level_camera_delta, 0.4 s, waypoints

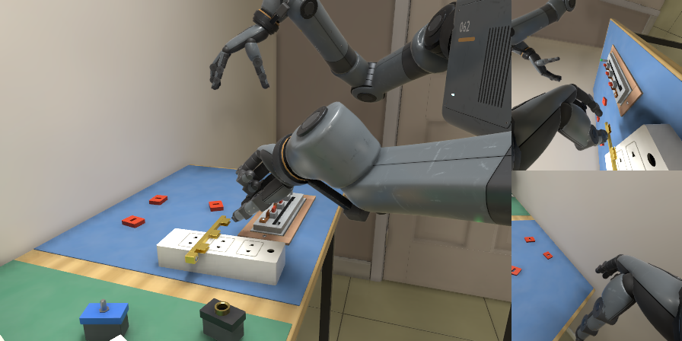R -38 68 916, 0 100 0, -100 0 8, 96, tips 17 -13 122, 29 106 123, 6 107 125, -18 107 121. L -22 226 545, -68 71 20, -12 17 -98, 14, tips 17 -25 124, 25 -68 125, 6 -44 75, -13 -40 67. Base. Camera 296, 0 30 95, 100 1 0

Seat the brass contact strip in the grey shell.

R500500500 L477525508500499500499t500500500i500500500m500500500r500500500 B500500500
